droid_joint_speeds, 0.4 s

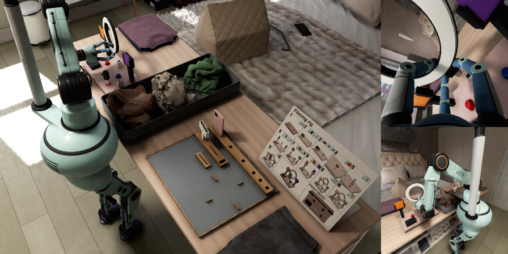R joints -61 52 115 -96 87 -11, 414 282 977, 92 -38 -12, -12 4 -99, 29, tips 0 -23 146, 19 12 146, -19 12 146. Torso joints 306. Base. Camera -570 -1036 2098, 53 42 -74, 62 -79 -1

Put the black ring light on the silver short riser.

[0.03, 0.33, -0.11, -0.22, 0.10, 0.24, 0.90, 0.000, 0.000, 0.000, 0.000, 0.000, 0.000, 0.000, 0.000, 0.000, 0.000, 0.000, 0.000, 0.000]
